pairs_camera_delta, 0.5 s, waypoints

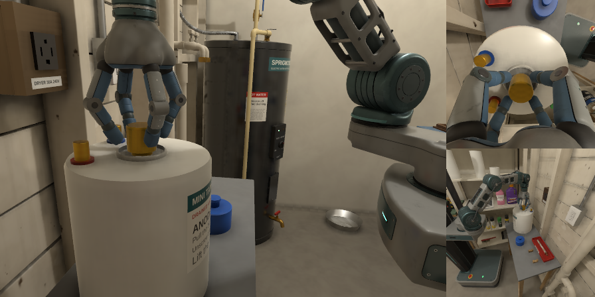R -129 -28 461, -3 96 29, 62 25 -75, 54, tips 0 -36 157, 37 0 157, 0 37 157, -37 0 157. Camera 399, 4 -96 -29

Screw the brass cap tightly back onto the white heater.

position x=+0 y=+0 z=+0 rotation rx=+0.0 ry=+0.3 rz=+0.1 grip=-17 thumb thumb_x=+0 thumb_y=+10 thumb_z=+0 index index_x=-8 index_y=+0 index_z=+0 middle middle_x=+0 middle_y=-8 middle_z=+0 ring ring_x=+8 ring_y=+0 ring_z=+0
